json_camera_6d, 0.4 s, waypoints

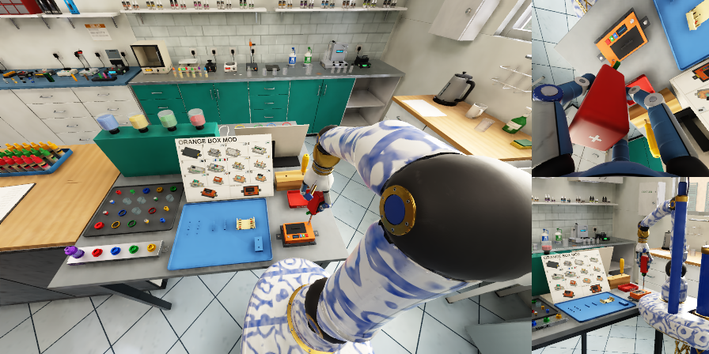R 164 76 632, -1 67 74, -50 -64 58, 24, tips 0 -47 146, 4 5 145, -5 4 145. Base. Camera 716, 0 -68 -73
{"arm": {"position": [0.164, 0.076, 0.632], "rotation": [-0.868, 0.364, -0.338, -0.497, -0.643, 0.583], "gripper": 0.024, "thumb": [0.000, -0.047, 0.146], "index": [0.004, 0.005, 0.145], "middle": [-0.005, 0.004, 0.145]}, "base": [0.000, 0.000, 0.000]}

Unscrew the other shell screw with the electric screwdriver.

{"arm": {"position": [0.135, 0.016, 0.646], "rotation": [-0.699, 0.524, -0.487, -0.715, -0.521, 0.466], "gripper": 0.038, "thumb": [0.000, -0.003, 0.129], "index": [-0.034, -0.020, 0.096], "middle": [0.034, -0.019, 0.099]}, "base": [0.000, 0.000, 0.000]}
